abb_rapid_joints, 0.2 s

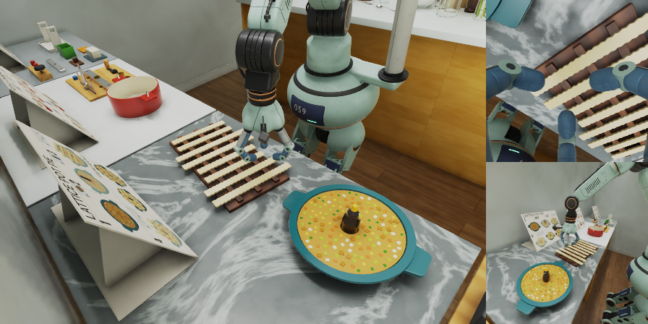R joints -20 28 100 -3 46 97, 464 175 135, -1 0 -100, 27 -96 0, 44, tips 0 -30 133, 26 15 133, -26 15 133. Torso joints 286. Base. Camera 872 581 597, -49 -59 -64, -73 68 -7
MoveAbsJ [-20.2,27.7,99.6,-3.2,46.3,96.8], vmax, fine, tool0;
g_MoveTo 44.4;
Set_thumb [0.0,-30.1,132.9];
Set_index [26.3,15.1,132.8];
Set_middle [-26.2,14.9,132.8];
Set_torso [286.0];
Set_base [0.0,0.0,0.0];

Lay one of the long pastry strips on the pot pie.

MoveAbsJ [-17.1,29.7,102.1,-3.5,41.6,110.2], vmax, fine, tool0;
g_MoveTo 45.0;
Set_index [26.3,14.9,132.8];
Set_middle [-26.6,15.0,132.8];
Set_base [-0.2,-0.2,0.0];
